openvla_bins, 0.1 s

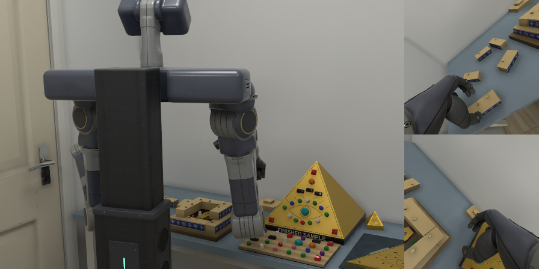R 163 187 1696, 1 98 18, 31 -18 93, 42, tips 15 18 124, 24 75 125, 6 75 125, -10 41 66, -22 39 59. L -337 239 1796, 2 98 18, -51 17 -84, 43, tips 15 -18 124, 23 -76 126, 7 -76 126, -10 -40 66, -22 -39 60. Base. Camera 1423, -2 -98 -18

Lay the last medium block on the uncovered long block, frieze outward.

128 128 128 128 128 128 112 128 128 128 128 128 128 128 128 128 128 128 128 128 128 128 127 130 129 128 125 127 116 128 128 128 128 128 128 128 128 128 128 128 128 128 128 128 128 128 128
